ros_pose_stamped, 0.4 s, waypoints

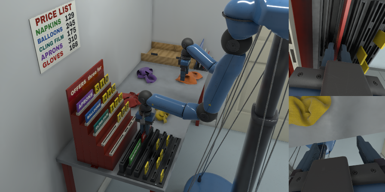R 371 -342 212, 0 0 -100, 0 -100 0, 94. L 463 166 101, 0 0 -100, -100 0 0, 18. Base. Camera 66 1286 1097, 28 -79 -54, -94 -34 1
right_pose: {position: {x: 0.3712, y: -0.3420, z: 0.2124}, orientation: {x: -1.000, y: 0.000, z: 0.000, w: 0.000}}
right_gripper: {position: 0.0940}
left_pose: {position: {x: 0.4634, y: 0.1659, z: 0.1013}, orientation: {x: -0.708, y: 0.706, z: 0.001, w: 0.002}}
left_gripper: {position: 0.0179}
base: {forward: 0.0000, left: 0.0000, turn_left: 0.000}

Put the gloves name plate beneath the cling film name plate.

left_pose: {position: {x: 0.4634, y: 0.1663, z: 0.1017}, orientation: {x: -0.708, y: 0.706, z: 0.001, w: 0.001}}
left_gripper: {position: 0.0000}
base: {forward: 0.0001, left: 0.0001, turn_left: 0.000}
